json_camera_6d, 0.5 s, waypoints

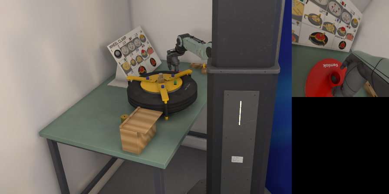R 174 -171 2099, 8 88 47, -38 -41 83, 44, tips 19 13 149, 19 100 150, 8 53 89, -13 48 80. Base. Camera 1647, -8 -88 -47
{"arm": {"position": [0.174, -0.171, 2.099], "rotation": [-0.924, 0.241, -0.297, -0.375, -0.412, 0.830], "gripper": 0.044, "thumb": [0.019, 0.013, 0.149], "index": [0.019, 0.100, 0.150], "middle": [0.008, 0.053, 0.089], "ring": [-0.013, 0.048, 0.080]}, "base": [0.000, 0.000, 0.000]}

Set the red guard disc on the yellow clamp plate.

{"arm": {"position": [0.172, -0.151, 2.112], "rotation": [-0.924, 0.241, -0.297, -0.375, -0.414, 0.830], "gripper": 0.036, "thumb": [0.019, 0.020, 0.149], "index": [0.019, 0.095, 0.150], "middle": [0.008, 0.053, 0.089], "ring": [-0.013, 0.048, 0.080]}, "base": [0.000, 0.000, 0.000]}
